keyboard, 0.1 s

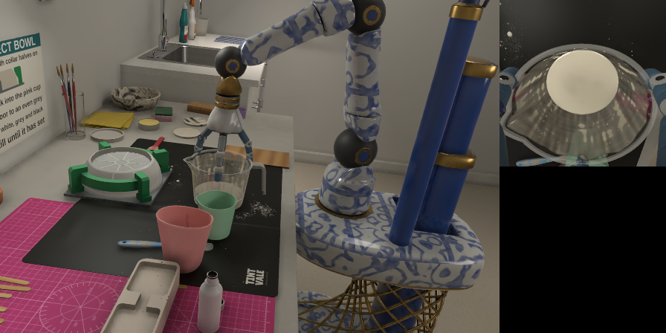R -26 440 979, -1 100 0, 84 0 -54, 142, tips 0 -79 146, 66 39 147, -76 43 143. Base. Camera 549, 4 41 91, 99 -10 0

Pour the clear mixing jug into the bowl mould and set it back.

> r12 x11
